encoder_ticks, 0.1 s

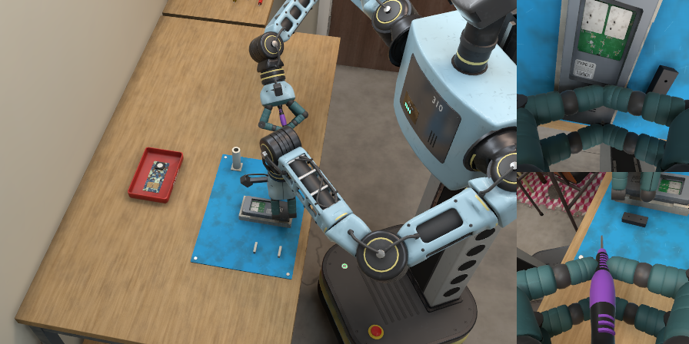R joints 53 90 -71 127 -53 52 -154, 349 -188 81, 1 75 -66, 98 -13 -13, 3, tips 18 -10 107, 19 9 108, -19 5 109, -19 -4 109. L joints 63 8 -74 89 65 -102 150, 411 -34 18, -5 2 -100, -26 -97 0, 0, tips 19 5 107, 19 -5 107, -19 -5 107, -19 5 107. Torso joints 652. Base. Camera 707 680 1135, -19 -59 -79, -95 31 0
2650,3072,1241,3488,1444,2637,293,3,18,-10,107,19,9,108,-19,5,109,-19,-4,109,2762,2142,1204,3065,2789,891,3757,0,19,5,107,19,-5,107,-19,-5,107,-19,5,107,652,0,0,2048

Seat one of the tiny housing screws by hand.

2650,3072,1241,3487,1444,2638,293,0,17,0,98,27,-6,93,-19,-13,92,-19,14,92,2760,2140,1202,3060,2790,892,3754,0,19,-5,100,19,10,94,-19,10,94,-19,-10,94,652,0,0,2048
